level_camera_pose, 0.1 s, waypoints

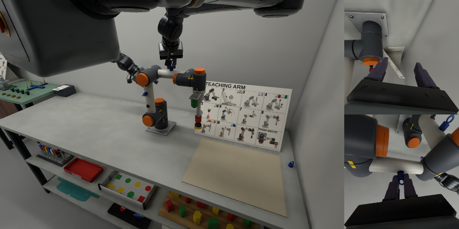R -14 201 798, -3 77 64, -100 2 -6, 17. L -131 367 981, 75 65 -13, 39 -27 88, 72. Base. Camera 585, -2 51 86, 100 5 0
R497550449497577564400502494017 L467592495575565487539473588072 B500500500

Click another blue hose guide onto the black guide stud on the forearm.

R497550449497577564400502494000
